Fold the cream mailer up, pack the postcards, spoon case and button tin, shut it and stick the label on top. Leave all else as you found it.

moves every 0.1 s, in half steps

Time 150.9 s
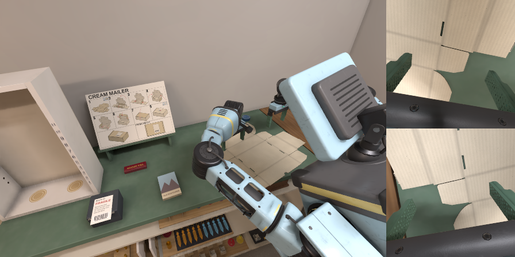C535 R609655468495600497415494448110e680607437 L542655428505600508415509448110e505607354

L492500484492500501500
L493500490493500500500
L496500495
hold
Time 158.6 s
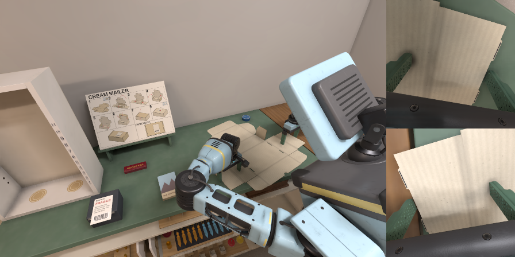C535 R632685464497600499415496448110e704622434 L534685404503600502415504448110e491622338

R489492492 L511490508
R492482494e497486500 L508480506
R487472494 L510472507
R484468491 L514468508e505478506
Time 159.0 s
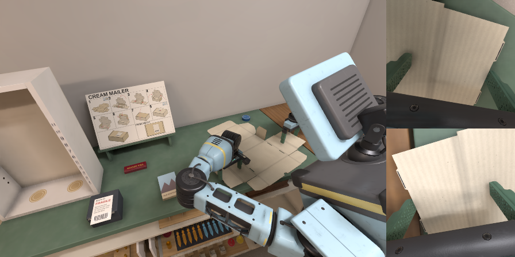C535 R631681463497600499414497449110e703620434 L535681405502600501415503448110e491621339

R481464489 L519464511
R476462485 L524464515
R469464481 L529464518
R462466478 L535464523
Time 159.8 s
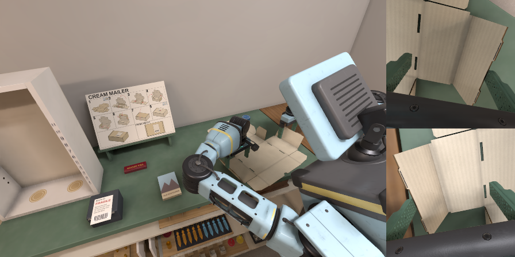C535 R623668457497600499415497448110e697615435 L544667410503600502415503448110e497613346

R536494481 L502494460
R534498455 L523498450e484494471
R526510432500500500500e540500485 L549510449500502500500
R521518422501500498500e532498486 L561518448497500500500
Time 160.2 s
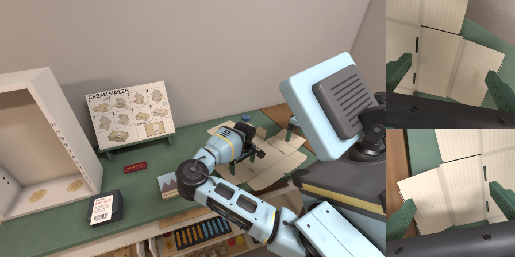C535 R630668447493600497415493448110e707616432 L550668398506600504415507449110e493613340

R513524419501500496500e520502492 L568524453496500502500
R507532421e510508497 L566532459
R496542436 L560542474499500502500
R490552449501500498500 L551554487
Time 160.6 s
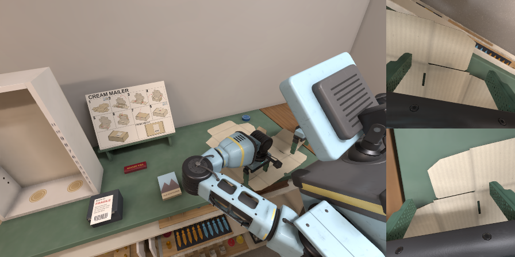C535 R630676431495600498415495448110e710617431 L564676391504600503415505448110e496614346

R489550470 L531550498
R494542491 L510542500
R498536499 L503534500
R500526500 L500526500
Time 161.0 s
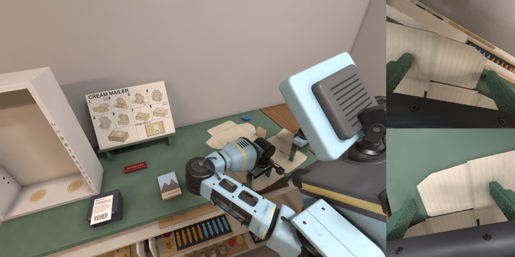C535 R629685429496600498415495448110e708621432 L566684391504600503415505448110e499619349

R500514500 L500514500
hold
hold
R493504495 L500504503
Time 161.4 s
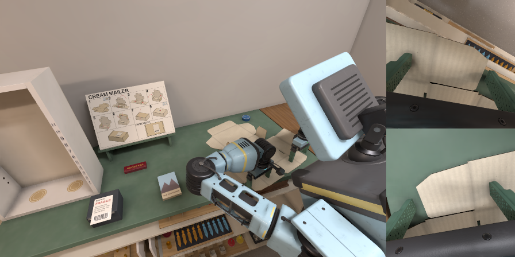C535 R629685429497600499415497448110e707621433 L566685391503600502415504448110e499620350

R486502492496502502500 L502502504501502498500
R481502489 L507500507
R481500489 L512500511
R487494491 L509492509
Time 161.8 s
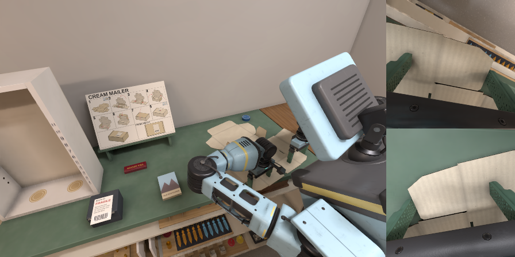C535 R626685427497600498414497449110e704622434 L568685392503600502414503448110e500620351

R492484497 L505484503
R491472496498500506500e504482498 L509472504
R489466495497500508500 L513466506503502492500
R487458491494500513500 L515458510506502487500e494480488
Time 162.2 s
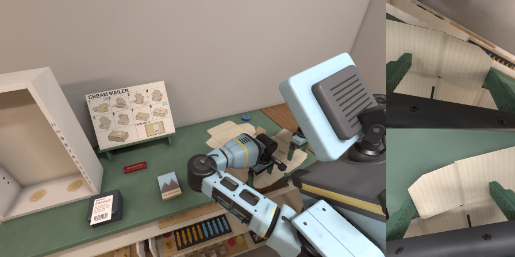C535 R625679427495600497414494449110e704619434 L568679392505600502414505449110e500618351

R481454489490498517500e517492493 L518454513512500484500
R476454485488498521500 L524454515514500480500
R474458484485500521500 L528458515512500476500
R469458481484500526500 L532456520515502472500
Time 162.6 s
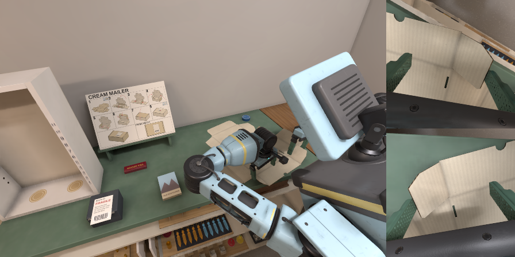C535 R622670425484598491415481450110e707617432 L572670394515598509416518449110e498615348

R468464480483500527486 L532464520518500471486e485504480
R465474480482498529500 L534474522519500469500
R463486479481500531467 L538486522518500468464
R463508479481500531500 L538508522518502468500
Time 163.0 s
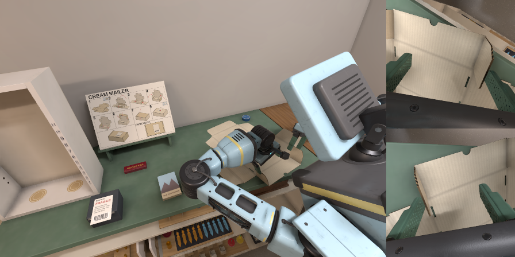C535 R616663421466592481421461453082e711618431 L578662398533592521421539453110e495617344

R466528478480500528470 L538532522516502470460
R474550484484500523500 L535562520513500475460
R477554491490500517478e507530497 L529584518509500480460
R483550493496500509500e497520500 L519564511510500485464
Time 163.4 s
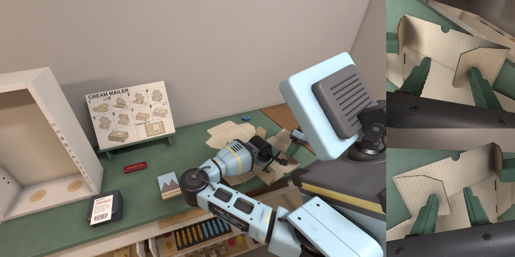C535 R609673417451583471429444458036e713625430 L585672402548584528428555457050e494627344

R489546492e490518503 L509548504
R493540493499500502500 L508538503
R495532497 L508532506
hold
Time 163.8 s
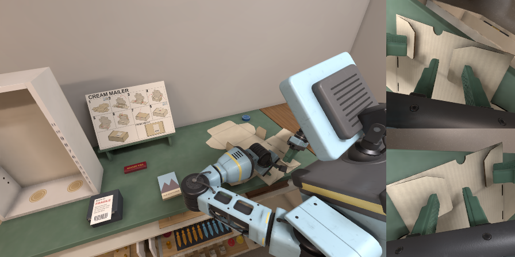C535 R608680416451582471430443458036e711629431 L586679403549582530429557458036e495633344

R500498500501498498500 L500500500499502502500
R508476506510488497500 L491474499501512508500
R515452510517478497500 L480450498507524515500e497452500
R517450510521472498500 L476450500509530519500
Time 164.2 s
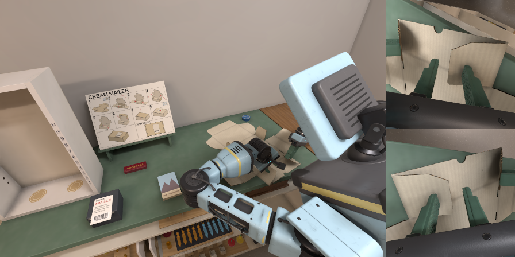C535 R610673417455585473434448446036e711626431 L584673403546585527421552469036e495628344

R513466506520470497500 L478466507509530519500
R507484505518470498500 L482484514507530517500
R503496502517470497500 L484496518507532517500
R504502501517468497500e485490507 L486502520507534517500
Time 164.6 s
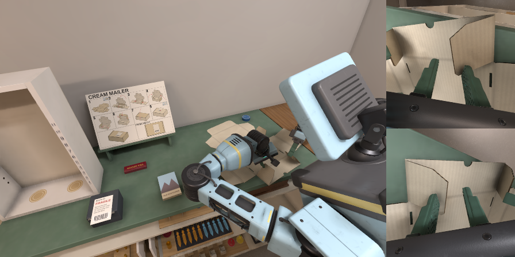C535 R611670418463590476448458426036e709623432 L580670406540589522410542492036e496623346

R503504500517468497500 L488504521506532516500
R501506498516468499500 L488506521506532516500
R501508498516468499500 L485506521507532517500
R504508498516470499500 L485506521507532517500
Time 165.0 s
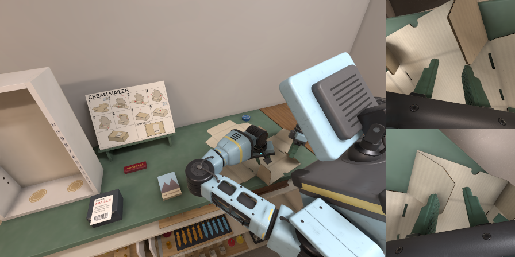C535 R612671418469592478464467413036e705622433 L577671409534592518406532513036e499623350

R504508498517470497500 L488504521507532517540
R503506500517468497500 L488506521506532516540
R503506500516468499500e487490505 L488510521504532515540e517490517
R503508500516468499500 L491514523502532514540
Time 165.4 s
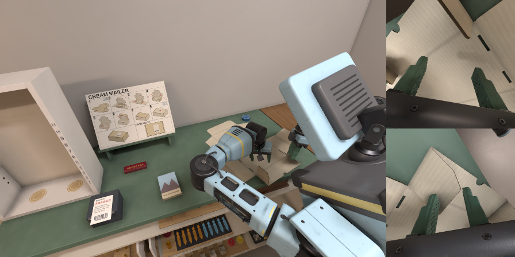C535 R612673418475595483486479403036e702621434 L575672414527595514409520537067e502621354

R506508502514468498540 L491516523502534514529
R509510504512468496540 L493520524500534514500
R513510506512468496540 L493520524500532514500
R517510507513466495540 L494522525500534514500
